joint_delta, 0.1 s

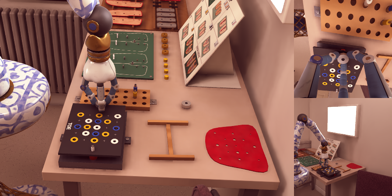R joints -13 15 -19 130 9 36 9, 397 -24 66, 0 0 -100, 93 -37 0, 23, tips 0 -19 146, 17 10 146, -16 11 146. Torso joints 532. Base. Camera 513 -882 702, 1 81 -58, 100 1 4

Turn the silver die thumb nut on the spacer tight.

R448506440501530504733485t500510496i486493493m511489493 B500500500
